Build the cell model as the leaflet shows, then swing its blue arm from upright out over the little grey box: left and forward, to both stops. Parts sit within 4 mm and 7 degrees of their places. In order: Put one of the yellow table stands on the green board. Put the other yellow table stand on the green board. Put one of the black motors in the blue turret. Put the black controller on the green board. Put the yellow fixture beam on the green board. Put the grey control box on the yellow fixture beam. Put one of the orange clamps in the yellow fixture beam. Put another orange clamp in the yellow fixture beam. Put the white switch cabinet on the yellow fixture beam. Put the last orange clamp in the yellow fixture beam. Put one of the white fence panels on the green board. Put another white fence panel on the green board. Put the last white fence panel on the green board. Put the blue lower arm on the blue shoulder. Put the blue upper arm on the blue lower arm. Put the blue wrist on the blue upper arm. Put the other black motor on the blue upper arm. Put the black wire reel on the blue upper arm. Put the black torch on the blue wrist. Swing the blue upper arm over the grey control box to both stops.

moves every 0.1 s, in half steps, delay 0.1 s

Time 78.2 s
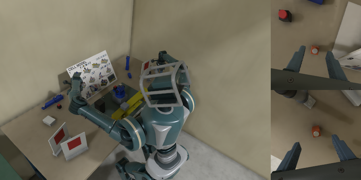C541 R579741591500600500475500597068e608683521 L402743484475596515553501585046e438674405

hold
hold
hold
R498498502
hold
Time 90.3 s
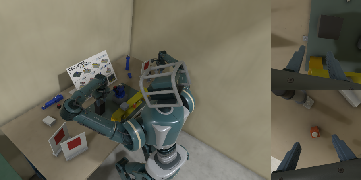C541 R578741591500600501475499597068e608683521 L458719452499600501567500575047e439655380

L403526452488506490500e481540458
L407530448488506490500e487534462
L409534444488506490500
L411534442488506490500
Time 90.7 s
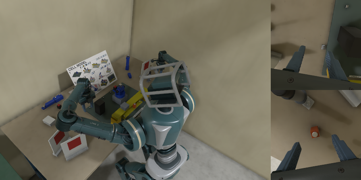C541 R578741591500600501475499597068e608683521 L438725441508599492570500572047e435664371

L415536438488506492500
L417538436490506492500
L417540436490506492500
L417540436490504492500e496518490
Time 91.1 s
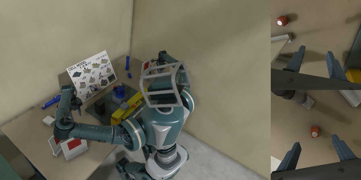C541 R578741591500600501475499597068e608683521 L420732428515598484573500569047e433671365

L421538440492504494500
L429534444494504496500
L445528457494502498500
L461518471496502500500
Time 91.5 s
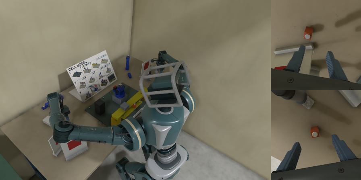C541 R578741591500600501475499597068e608683521 L406739417519596479575500567047e432675363

L478508485
hold
L500502500500500500500
hold
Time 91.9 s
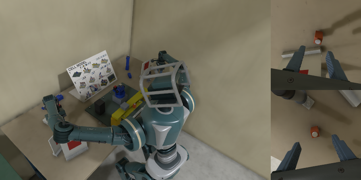C541 R578741591500600501475499597068e608683521 L400742412519595477575501566047e432676363

L500502502
L500518504500498500500
L500538504e494522508
L500550504500498500500
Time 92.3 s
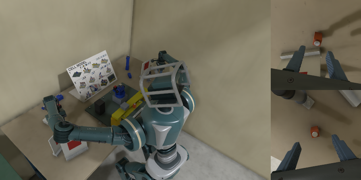C541 R578741591500600501475499597068e608683521 L400745413520595477575501567047e432677364

L500552500
L500542500
L500530500
L500516500
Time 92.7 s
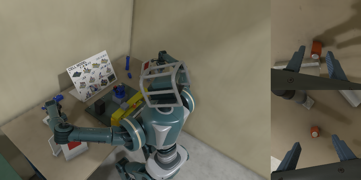C541 R578741591500600501475499597068e608683521 L400754413520595477574501567047e431682365

hold
hold
L500500500
L500500500500500500469
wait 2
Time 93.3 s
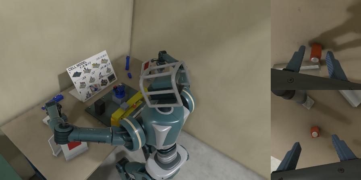C541 R578741591500600501475499597068e608683521 L400756413520595477574501567047e431682365

hold
hold
hold
L500498500
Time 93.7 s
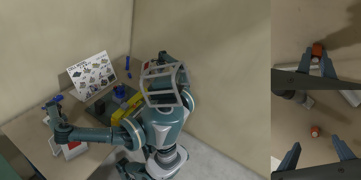C541 R578741591500600501475499597068e608683521 L400756413520595477574501567020e431682365

L500482502500500500495
L504462504
L524442515500498500500
L543432527500496500500
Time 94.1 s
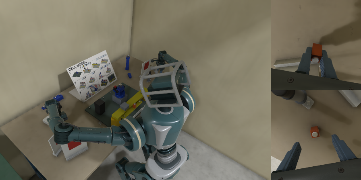C541 R578741591500600501475499597068e608683521 L401750414520595478574501567020e431681365

L561432537500496500500
L571438544500496498500
L577442548500496498500
L577444548500494498500e506468520
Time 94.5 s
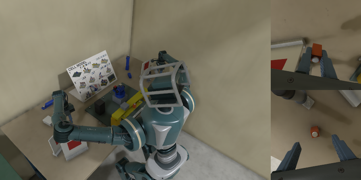C541 R578741591500600501475499597068e608683521 L414737422520596479572500569020e432676364

L579446548500494498500
L581448546500494500500
L585452542500494500500
L587454538500494498500
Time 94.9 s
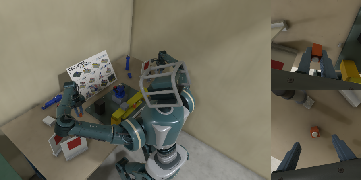C541 R578741591500600501475499597068e608683521 L431725432521596479569501572020e433670369

L591460534500494498500
L595464528500494500500
L600470522500494500500e511468522
L602474516500494498500e513466522
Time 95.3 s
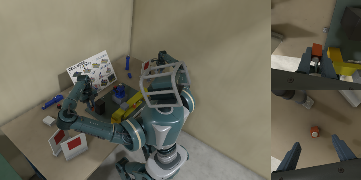C541 R578741591500600501475499597068e608683521 L448718438522596480566500575020e434665374

L604482508500494498500
L604490502500494498500
L604494496500494498500
L606498492500494498500
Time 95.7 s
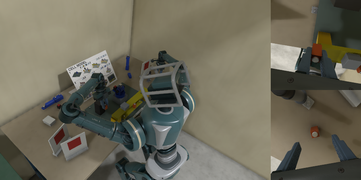C541 R578741591500600501475499597068e608683521 L473714441523595481563500578020e437659378

L606502490500494500500
L604508492
L590522494502496498500e519478536
L572534494
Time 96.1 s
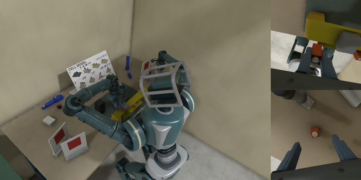C541 R578741591500600501475499597068e608683521 L495714439523596482560501580020e440654385

L542538497
L516536500
L502524500
hold
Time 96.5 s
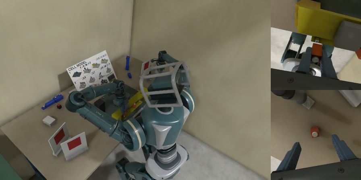C541 R578741591500600501475499597068e608683521 L502722438524595482559500581020e442653391

hold
hold
L498502502
L500506502
L500508500500498502500
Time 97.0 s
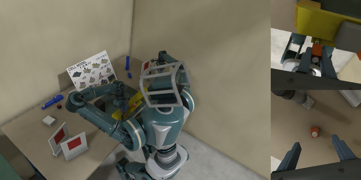C541 R578741591500600501475499597068e608683521 L502722438524595483559499581020e442653391

L500510500
L500510500
L500510500
L500510500
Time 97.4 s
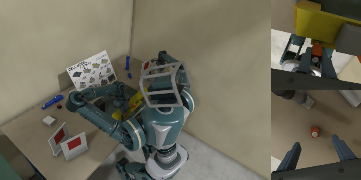C541 R578741591500600501475499597068e608683521 L502724438524596483558500581020e442653392

L502510500
L502512500
L500512500
L498512500
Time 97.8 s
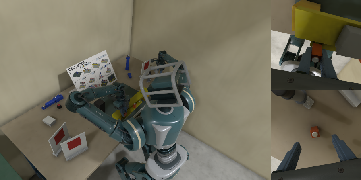C541 R578741591500600501475499597068e608683521 L502727439524596483558500581020e442654393

L500512500500500500500
L500512500
L500512500
L500508500
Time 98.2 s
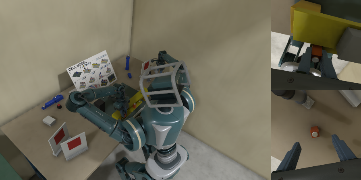C541 R578741591500600501475499597068e608683521 L502729438524596483558500581020e442655393

L500500500
hold
hold
hold
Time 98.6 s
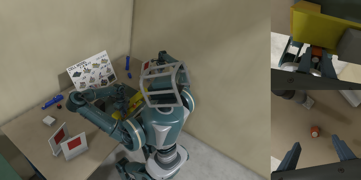C541 R578741591500600501475499597068e608683521 L502729438524596483558500581020e442655394

hold
hold
L500500500500500500512
hold
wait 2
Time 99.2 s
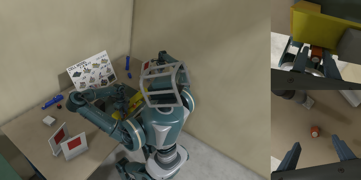C541 R578741591500600501475499597068e608683521 L502729438524596483558500581032e442655394

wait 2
L498496500
L500480500
L498462502
L486452502
L470452499502500502500
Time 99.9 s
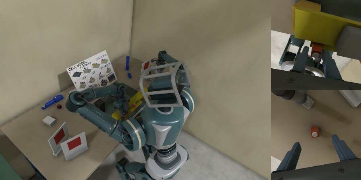C541 R578741591500600501475499597068e608683521 L502725438524596483558500581032e442654392

L440470499504498506500
L412492500504498508500
L394510500504498508500
L390520499506496510500
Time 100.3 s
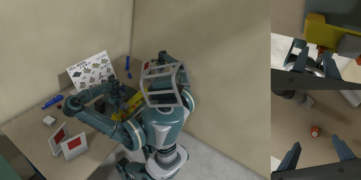C541 R578741591500600501475499597068e608683521 L493719438521597485558500582032e440655383

L390524499508496512500e485526450
L390526501508496512500e489524454
L390524501508496514500e491524458
L388526501510496514500e491528462
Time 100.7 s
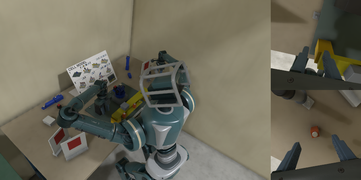C541 R578741591500600501475499597068e608683521 L467723438514599490555500583032e436661372

L388524501510496516500e493524466
L388524499510496516500e495522470
L390524501510496516500
L388524501510496516500
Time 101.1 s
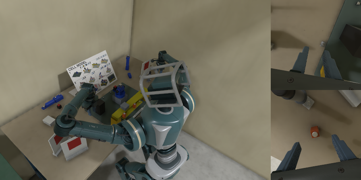C541 R578741591500600501475499597068e608683521 L444728438504600497553500585032e434666365

L388524501508496516500
L388524501508496516500
L388524499510496516500
L388524501510496516500
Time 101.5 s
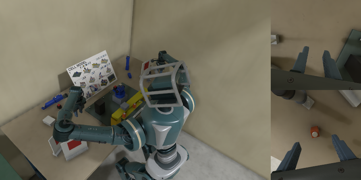C541 R578741591500600501475499597068e608683521 L421734438493600503550501587032e433671362

L388522501508496514500
L390522501508496514500
L390522501508496514500
L390522501508498512500
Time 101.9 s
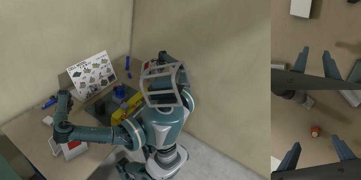C541 R578741591500600501475499597068e608683521 L397738437483598508547501588032e432675363

L396520502506498512500
L406520502504498510500
L428514504504498508500
L450510505
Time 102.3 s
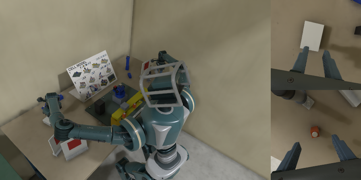C541 R578741591500600501475499597068e608683521 L376743436476596511546501589032e431678369

L474504503
L490502502
hold
hold
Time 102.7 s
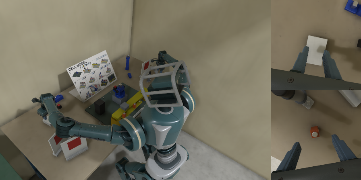C541 R578741591500600501475499597068e608683521 L369744437474596512545501589032e430680373

L502504502500500500540
L500508502500500500540
L500512500500500500540
L500514500502500502534
L500514500
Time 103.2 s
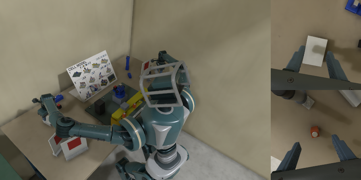C541 R578741591500600501475499597068e608683521 L369746437474596512545501589051e430681373

L500516500500500500500
L500518500
L502518502
L502518500
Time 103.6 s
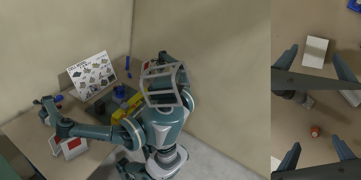C541 R578741591500600501475499597068e608683521 L369749437473596512545501589076e430682373

L500516500
L498514500
L500512502
L500512500
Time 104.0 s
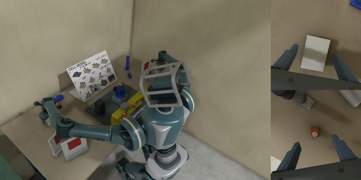C541 R578741591500600501475499597068e608683521 L369753437473596512545501589076e430683373

L500510500
L500510500
L500508500
L500506500
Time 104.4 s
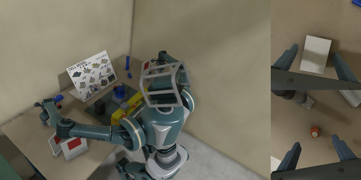C541 R578741591500600501475499597068e608683521 L369755437474596512545501589076e430684374

L500506500
L500506500
L500506500
hold
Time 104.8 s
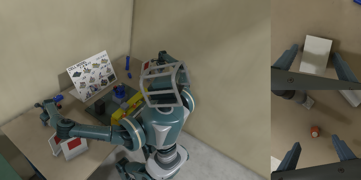C541 R578741591500600501475499597068e608683521 L369756437473596512545501589076e430685374

hold
hold
L500500500500500500469
hold
hold
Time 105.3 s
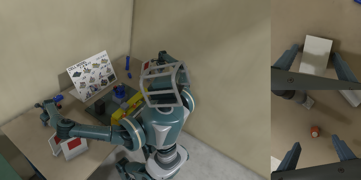C541 R578741591500600501475499597068e608683521 L369757437473596512545501589071e430685374

hold
hold
hold
L502488500
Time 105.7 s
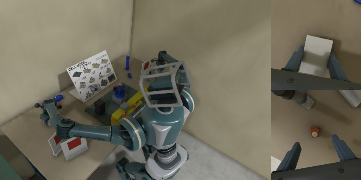C541 R578741591500600501475499597068e608683521 L369757437473596512545501589050e430685374

L504468500500502500500
L522448505500506500500
L550438509500512500500
L576438514500518500500
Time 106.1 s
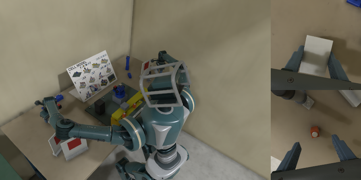C541 R578741591500600501475499597068e608683521 L372749438474596513548501588050e430682372

L592446516500520500500
L600454516500522500500e509476462
L604456518500526498500
L606458518500528498500
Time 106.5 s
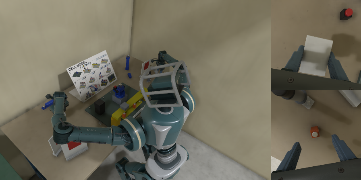C541 R578741591500600501475499597068e608683521 L391738441475595517561501579050e432677363

L604458518500530498500
L604458518500530498500
L606458518498532498500
L606460518498534500500e504480502
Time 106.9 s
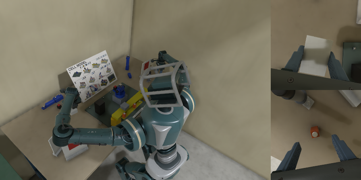C541 R578741591500600501475499597068e608683521 L413729445480596522576501565050e433674358

L606460520500534500500e506472508
L606460522500536498500
L605464524500536498500
L605468528500536498500
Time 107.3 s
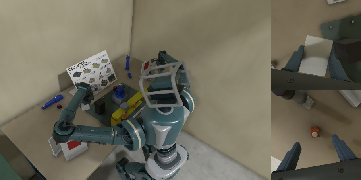C541 R578741591500600501475499597068e608683521 L435721450487596526590501543050e434670360

L605470532500538500500
L605474536500538500500
L605478538500536498500e511464558
L603482542500536498500e514464566
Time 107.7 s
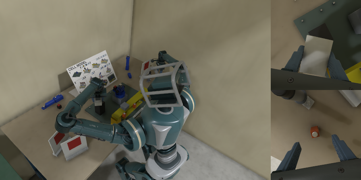C541 R578741591500600501475499597068e608683521 L457715457494596529598501518050e435664369

L601484546500536500500e516468572
L601488550500536500500e520474580
L599492552500536498500e526478585
L599496554500534498500
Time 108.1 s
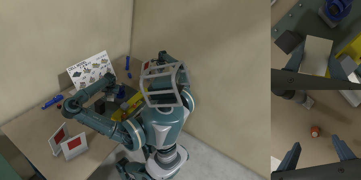C541 R578741591500600501475499597068e608683521 L479712467502596529600501492050e438657384

L597498558502532500500
L597498558502532500500
L597498558500530498500
L595500558500528498500
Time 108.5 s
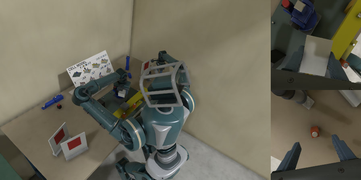C541 R578741591500600501475499597068e608683521 L499711479509596528595500468050e446654403

L595500558502528500500e558500581
L595502558502526500500e566500578
L595504558502524500500
L587514554500520500500
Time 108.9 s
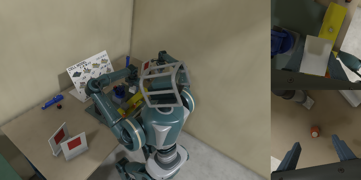C541 R578741591500600501475499597068e608683521 L517711490514596526588500452050e458654421

L575526546500516500500
L551536531502510498500
L522540517502506498500
L504530504
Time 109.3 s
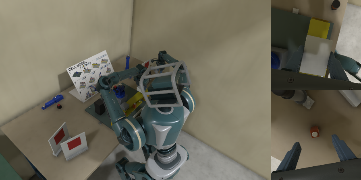C541 R578741591500600501475499597068e608683521 L533717500517596524581500441050e470659433

L498514500
hold
L498500500
hold
L500502500
L500508502
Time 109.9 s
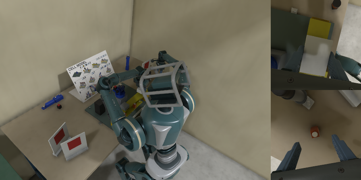C541 R578741591500600501475499597068e608683521 L533720500518595524581500441050e470661434

L498512502
L498512502
L500510500502498502500
L500510500
